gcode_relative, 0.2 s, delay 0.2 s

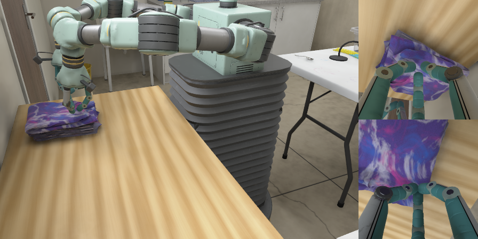R 618 -75 104, 11 16 -98, -25 -95 -18, 0, tips 0 -9 144, 7 4 143, -6 3 143. L 605 71 104, 14 -14 -98, 54 84 -4, 11, tips 0 13 147, 11 -7 146, -12 -7 147. Base. Camera 582 949 509, -31 -82 -49, -93 36 0

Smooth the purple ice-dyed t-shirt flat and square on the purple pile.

T1 G91 G1 X-2.1 Y1.0 Z-1.8 A-0.2 B1.1 C3.0 S10.4
T2 G91 G1 X-2.8 Y-1.1 Z-1.5 A0.0 B0.9 C-2.4 S10.4
